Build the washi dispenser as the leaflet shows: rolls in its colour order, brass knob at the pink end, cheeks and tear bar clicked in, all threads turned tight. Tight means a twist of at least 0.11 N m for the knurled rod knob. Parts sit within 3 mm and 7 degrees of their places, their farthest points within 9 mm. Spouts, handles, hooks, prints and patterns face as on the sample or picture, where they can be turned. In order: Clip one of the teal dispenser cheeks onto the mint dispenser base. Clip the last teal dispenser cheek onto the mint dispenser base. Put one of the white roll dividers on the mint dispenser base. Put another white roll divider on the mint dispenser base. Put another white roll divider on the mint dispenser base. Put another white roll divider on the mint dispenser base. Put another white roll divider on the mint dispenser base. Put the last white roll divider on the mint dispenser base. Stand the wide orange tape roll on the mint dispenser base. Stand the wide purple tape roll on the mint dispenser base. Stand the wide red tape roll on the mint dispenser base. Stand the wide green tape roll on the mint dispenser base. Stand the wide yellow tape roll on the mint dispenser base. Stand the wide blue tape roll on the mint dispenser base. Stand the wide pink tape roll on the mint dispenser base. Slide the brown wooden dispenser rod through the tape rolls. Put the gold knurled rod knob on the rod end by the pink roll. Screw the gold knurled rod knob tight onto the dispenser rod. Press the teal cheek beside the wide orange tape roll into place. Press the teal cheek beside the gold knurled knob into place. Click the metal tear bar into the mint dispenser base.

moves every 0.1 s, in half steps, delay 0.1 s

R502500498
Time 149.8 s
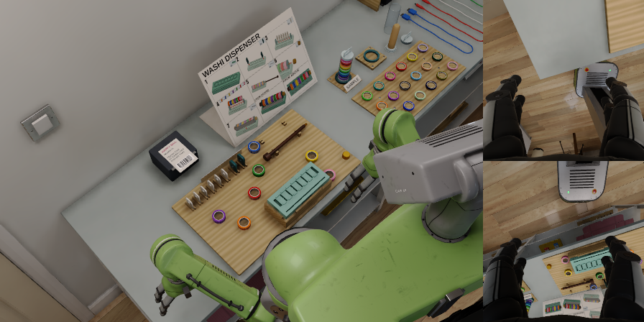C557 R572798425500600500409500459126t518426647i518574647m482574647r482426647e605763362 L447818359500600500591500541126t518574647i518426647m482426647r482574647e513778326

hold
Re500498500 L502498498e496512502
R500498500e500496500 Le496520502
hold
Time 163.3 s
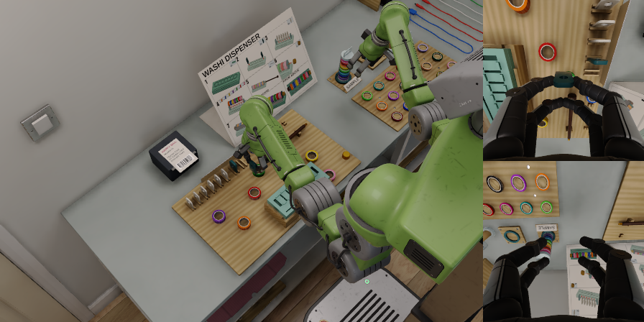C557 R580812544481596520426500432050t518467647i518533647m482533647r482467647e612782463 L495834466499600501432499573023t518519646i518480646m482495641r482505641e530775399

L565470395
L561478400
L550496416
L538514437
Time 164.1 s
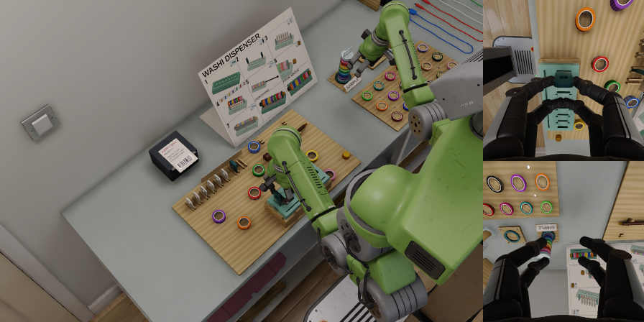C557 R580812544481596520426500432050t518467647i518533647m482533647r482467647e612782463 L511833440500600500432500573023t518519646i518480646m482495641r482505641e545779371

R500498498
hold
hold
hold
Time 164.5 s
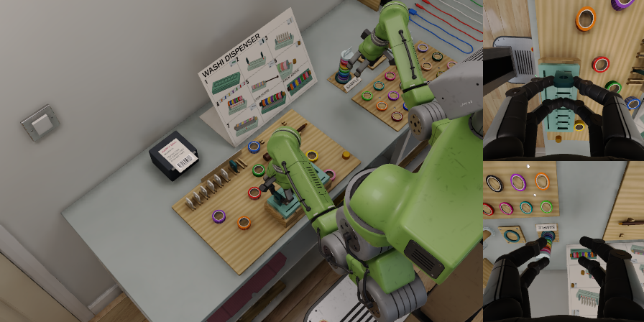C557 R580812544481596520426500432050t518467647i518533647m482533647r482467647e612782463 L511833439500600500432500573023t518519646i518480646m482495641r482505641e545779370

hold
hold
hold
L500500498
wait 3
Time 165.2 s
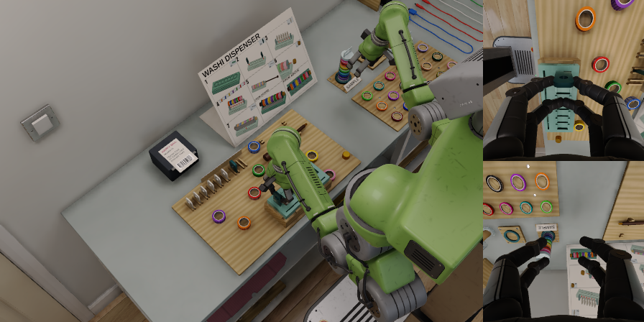C557 R580812544481596520426500432050t518467647i518533647m482533647r482467647e612782463 L511833440500600500432500573023t518519646i518480646m482495641r482505641e545779371

L500504500
L500510500
L500514500
L500514498
L500512498
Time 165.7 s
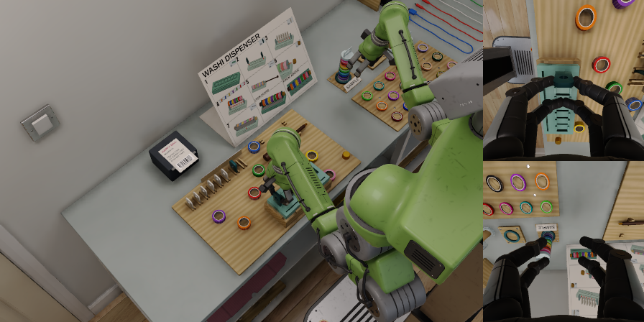C557 R580812544481596520426500432050t518467647i518533647m482533647r482467647e612782463 L511835440500600500432500573023t518519646i518480646m482495641r482505641e545780371

L500510498
L500510498
L500510498
L500510498
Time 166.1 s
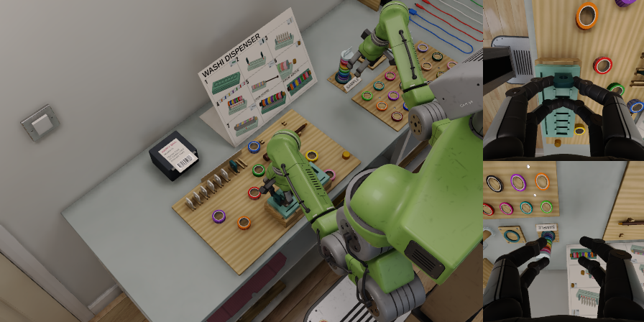C557 R580812544481596520426500432050t518467647i518533647m482533647r482467647e612782463 L511837440500600500432500573023t518519646i518480646m482495641r482505641e545781371

L500510496500500500500
L500504496
L500498496
hold
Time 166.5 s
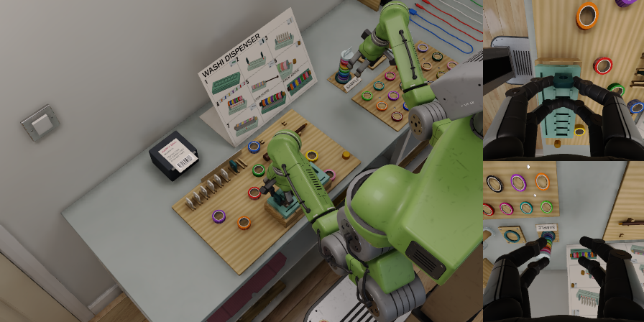C557 R580812544481596520426500432050t518467647i518533647m482533647r482467647e612782463 L511837440499600500431500573022t518519646i518480646m482495641r482505641e545781371

L500498498
hold
hold
Lt500480492i500529488m500518490r500482490
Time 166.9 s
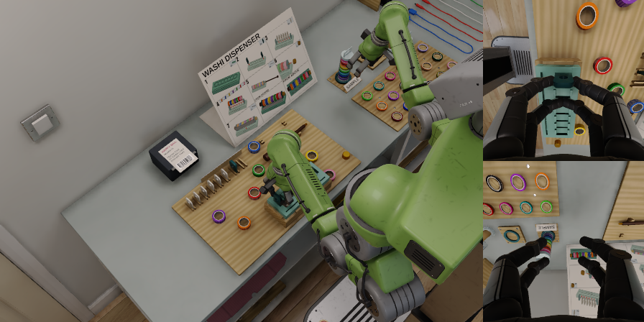C557 R580812544481596520426500432050t518467647i518533647m482533647r482467647e612782463 L511837440500600500431500573023t518519646i518480646m482495641r482505641e545781371

Lt500499500i500501500m500501500r500499500
Lt500501500i500499500m500499500r500501500
Lt500501500
Lt500502499i500500499m500499499r500501499
Lt500502500i500499500m500498500r500502500
Lt500508500i500493500m500486503r500514503
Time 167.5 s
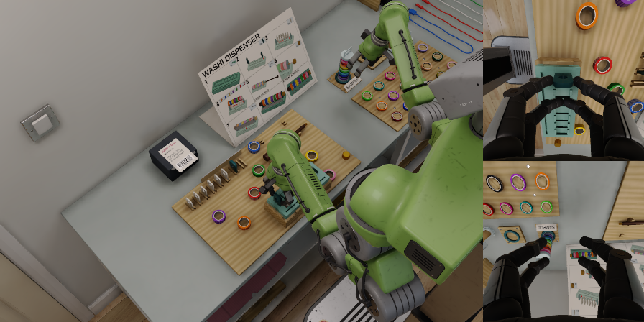C557 R580812544481596520426500432050t518467647i518533647m482533647r482467647e612782463 L511837440500600500432500573028t518522646i518477647m482493642r482507642e545781371

Li500492500m500483504r500516504
Lt500504501i500496500m500485504r500515504
Lm500491502r500509502
Lt500499500i500502500m500495501r500505501
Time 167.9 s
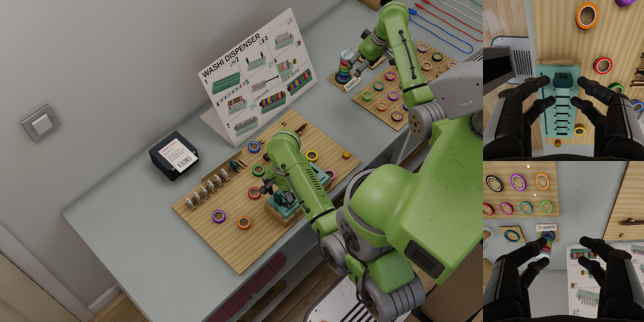C557 R580812544481596520426500432050t518467647i518533647m482533647r482467647e612782463 L511837440500600500432500573042t518529646i518470647m482477646r482522645e545781371

hold
Li500501500r500502500
Lm500499500
L500488498
L500472498
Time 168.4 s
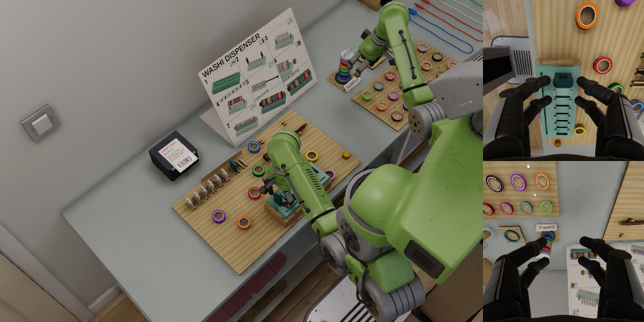C557 R580812544481596520426500432050t518467647i518533647m482533647r482467647e612782463 L511837440500600500432500573040t518528646i518472647m482473646r482527646e545781371

L500454498
L498442500e495486510
Re500492498 L481448517e482492531
L457470547
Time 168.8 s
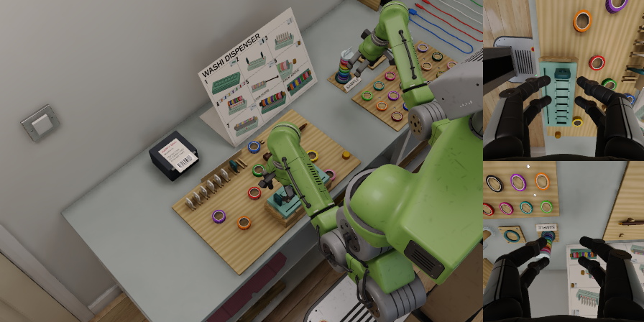C557 R580812544481596520426500432050t518467647i518533647m482533647r482467647e612782463 L511827440500600500432500573040t518528646i518472647m482472646r482528646e545778371

L435498573
L423522583
L420534588
L422542587
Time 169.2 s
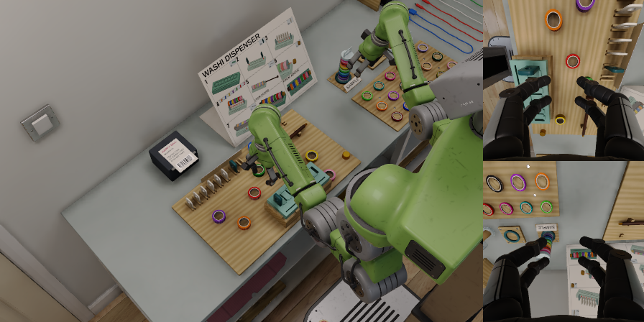C557 R580812544481596520426500432050t518467647i518533647m482533647r482467647e612781463 L497828455500600499432501573040t518528646i518472647m482472646r482528646e536777387

L423546583
L427552579
L438554568
L453554551
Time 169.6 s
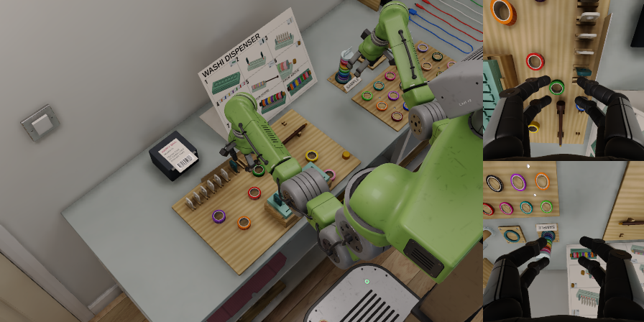C557 R580812544481596520426500432050t518467647i518533647m482533647r482467647e612781463 L482838473501600498432502573040t518528646i518472647m482472646r482528646e523774406

L470548532
L487542513
L496532502
L502526496
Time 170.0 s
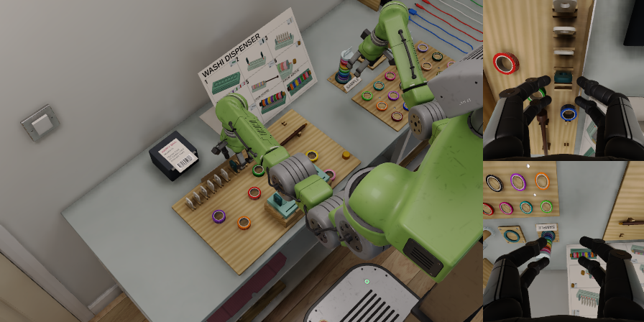C557 R580813544481596520426500432050t518467647i518533647m482533647r482467647e612781463 L477848479500600499432501573040t518528646i518472647m482472646r482528646e517771415

L502516496
L502510496
hold
hold
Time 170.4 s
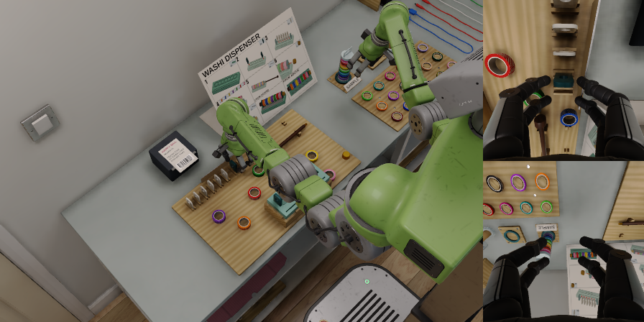C557 R580812544481596520426500432050t518467647i518533647m482533647r482467647e612781463 L477851479500600500432500573040t518528646i518472647m482472646r482528646e517772415

hold
hold
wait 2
L502496496
hold
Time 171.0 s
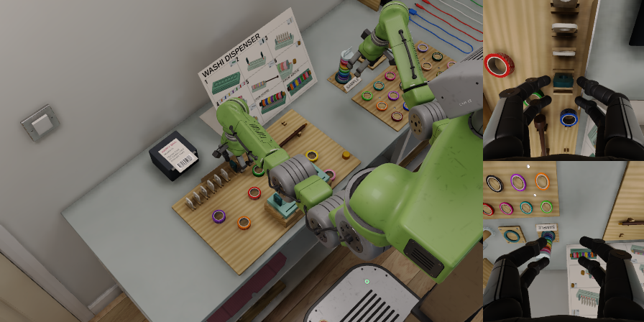C557 R580812544481596520426500432050t518467647i518533647m482533647r482467647e612781463 L477851479500600500432500573040t518528646i518472647m482472646r482528646e517772415

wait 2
Lt500495500i500506500m500505500r500495500
Lt500489500i500511500m500511500r500489500
Lt500489500i500512500m500512500r500489500
Lt500497499i500507498m500506499r500494499
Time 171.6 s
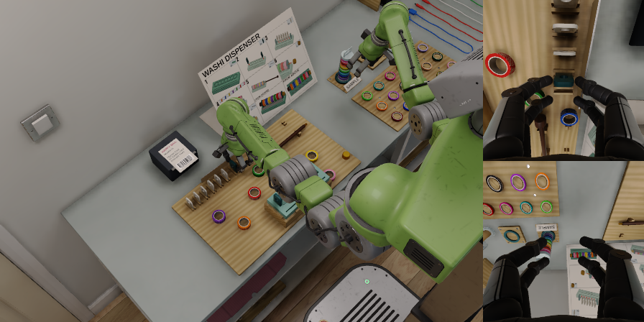C557 R580812544481596520426500432050t518467647i518533647m482533647r482467647e612781463 L477851479500600500432500573029t518522646i518477647m482477647r482523646e517773414

L502498496t500484493i500525488m500521490r500479490
Lt500471484i500542474m500536477r500464477
Lt500464479i500547468m500538472r500462473
Li500546469m500529479r500471479
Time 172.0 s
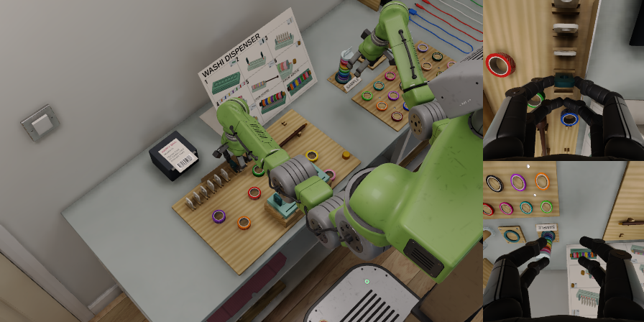C557 R580812544481596520426500432050t518467647i518533647m482533647r482467647e612781463 L477851479500600500432500573023t518520646i518481646m482495640r482505640e517773414

Lt500463479i500548468m500531479r500469479
L500494496
L504480496i500549467
L514464495
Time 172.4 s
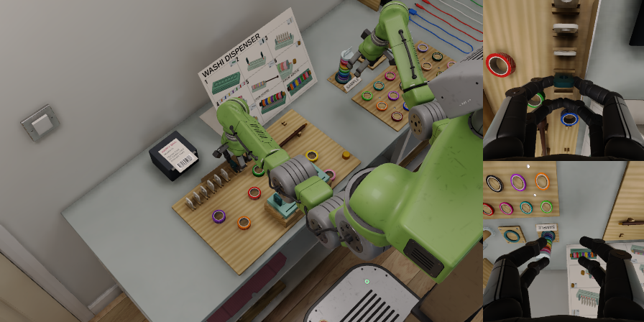C557 R580812544481596520426500432050t518467647i518533647m482533647r482467647e612781463 L477850479500600500432500573023t518519646i518481646m482495640r482505640e517773414

L543450491
L573446485
L599448481
L613454478
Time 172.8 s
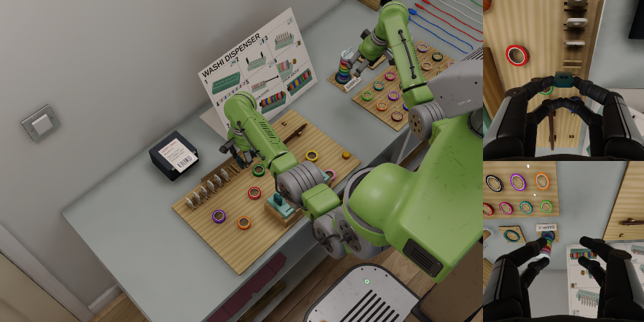C557 R580812544481596520426500432050t518467647i518533647m482533647r482467647e612781463 L485841478499600500432499573023t518519646i518481646m482495641r482505640e523775410

L619460478
L619466478
L621470480
L621474480
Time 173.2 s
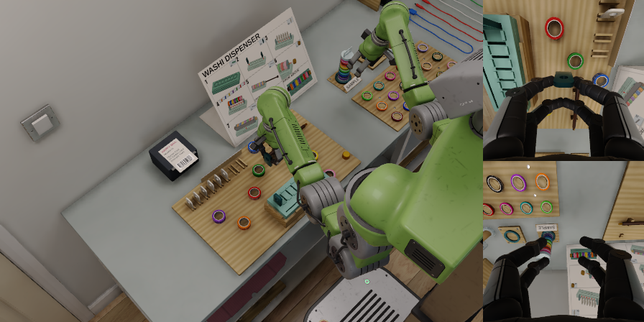C557 R580812544481596520426500432050t518467647i518533647m482533647r482467647e612781463 L508833474499600501432499573023t518519646i518481646m482495641r482505640e535778401

Re498502502 L619478478e544498471
L613488478e538500473
L593502482e531508480
L567516485e519514487
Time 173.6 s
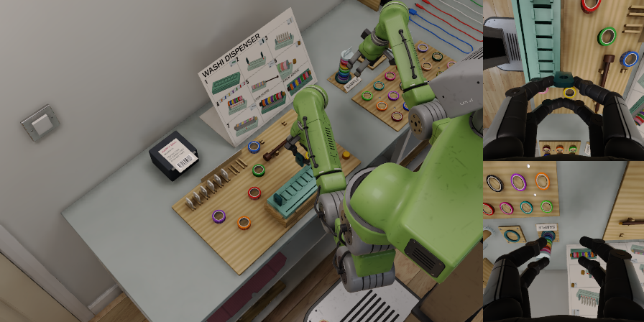C557 R580812544481596520426500432050t518467647i518533647m482533647r482467647e612781463 L532828470499600501432499573023t518519646i518481646m482495641r482505640e545779394

L536522492e510512493
L512522497e502508498
L500516498
hold
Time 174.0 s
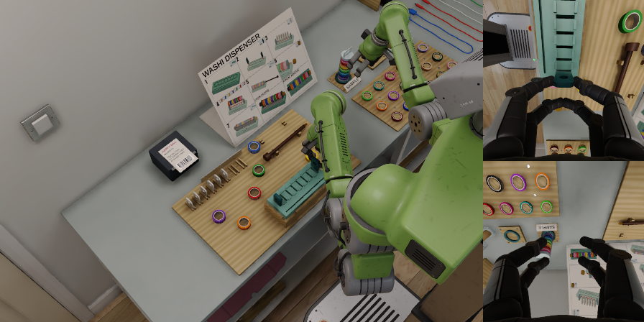C557 R580812544481596520426500432050t518467647i518533647m482533647r482467647e612782463 L542832468499600500432500573023t518519646i518481646m482495641r482505640e548781392

hold
hold
hold
hold
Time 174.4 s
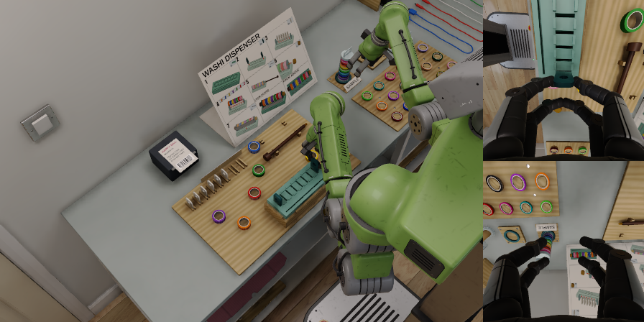C557 R580812544481596520426500432050t518467647i518533647m482533647r482467647e612782463 L541833468500600500432500573023t518519646i518481646m482495641r482505640e548781392

hold
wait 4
L500504498
L498510498
L498514498
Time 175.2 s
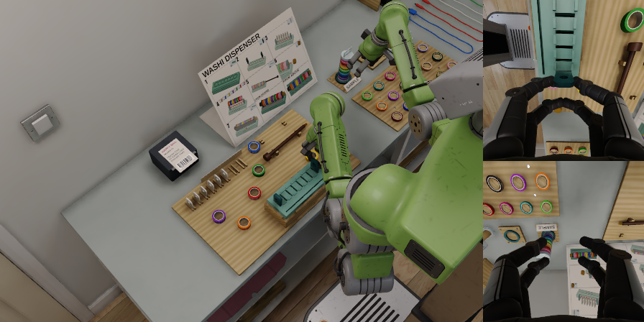C557 R580812544481596520426500432050t518467647i518533647m482533647r482467647e612782463 L541834468500600500432500573023t518519646i518481646m482495641r482505640e548782392

L500512498
L500512496
L500516496
L500518496
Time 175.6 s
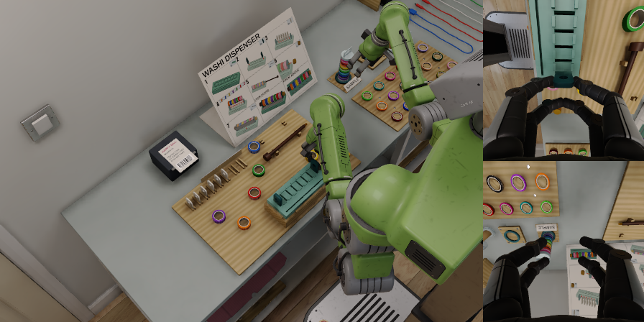C557 R580812544481596520426500432050t518467647i518533647m482533647r482467647e612782463 L541835468500600500431499573022t518519645i518480646m482495641r482505640e548782392

L498522496
hold
hold
L500502494
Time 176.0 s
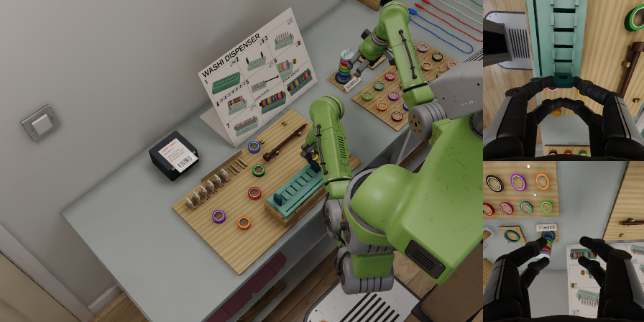C557 R580812544481596520426500432050t518467647i518533647m482533647r482467647e612782463 L541837469500600500431500573022t518519645i518480646m482495641r482505640e548783392

L500498494
L500498496
hold
L500498496
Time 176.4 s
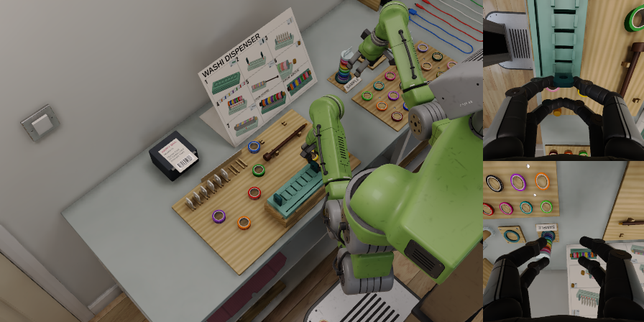C557 R580812544481596520426500432050t518467647i518533647m482533647r482467647e612782463 L541837468500600500431500573023t518519645i518480646m482495641r482505640e548783392

hold
hold
L500504498
L500510498
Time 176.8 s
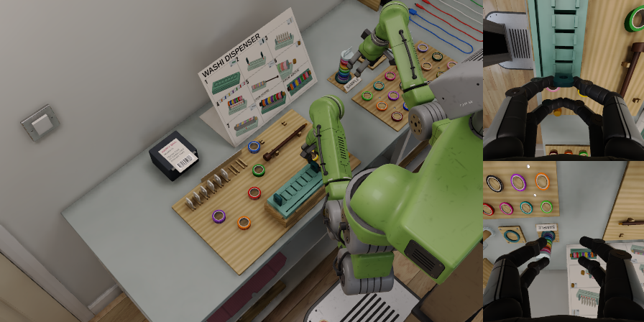C557 R580812544481596520426500432050t518467647i518533647m482533647r482467647e612782463 L541837468500600500432500573023t518519645i518480646m482495641r482505640e548783392

L500514498
L500518496
hold
hold
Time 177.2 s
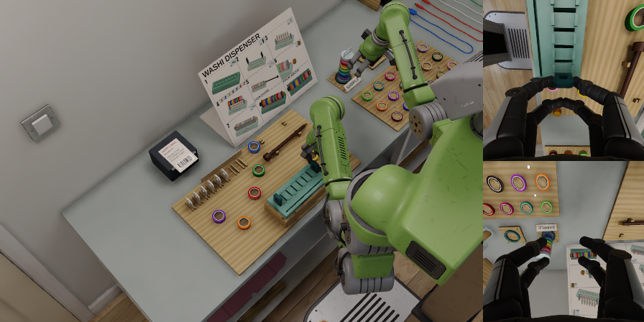C557 R580812544481596520426500432050t518467647i518533647m482533647r482467647e612782463 L541838468499600500431499573022t518519645i518480646m482495641r482505640e548783392

L498508496
L498502496
L498498496
L500496496
